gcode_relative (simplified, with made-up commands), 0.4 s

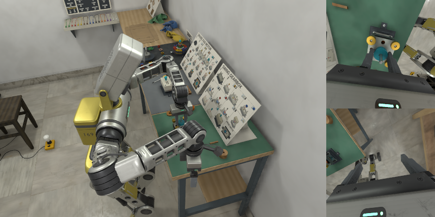R 380 -309 292, 0 0 -100, 0 -100 0, 110. L 365 102 134, 0 0 -100, -97 -23 0, 37. Base. Camera 309 -805 1055, -3 74 -67, 100 0 -5

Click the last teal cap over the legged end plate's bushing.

T2 G91 G1 X-0.2 Y0.0 Z-6.8 A0.0 B0.0 C0.0 S26.8
